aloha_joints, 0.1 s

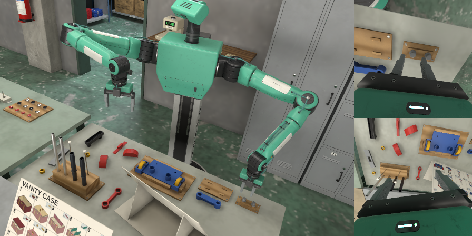R joints 115 51 -106 120 -75 85 -120, 485 -221 423, 0 0 -100, -10 99 0, 110. L joints 78 71 -118 103 75 -54 26, 460 456 78, 0 0 -100, 22 98 0, 40. Torso joints 710. Base. Camera 1537 269 1141, -82 -16 -55, -26 96 10
[1.369, 1.238, -2.054, 1.801, 1.309, -0.937, 0.445, 0.36, 2.008, 0.898, -1.858, 2.095, -1.307, 1.488, -2.095, 1.00, 0.710, 0.000, 0.000, 0.000]

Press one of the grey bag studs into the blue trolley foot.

[1.369, 1.238, -2.054, 1.802, 1.308, -0.938, 0.447, 0.36, 2.008, 0.898, -1.858, 2.095, -1.307, 1.488, -2.095, 1.00, 0.710, 0.000, 0.000, 0.000]
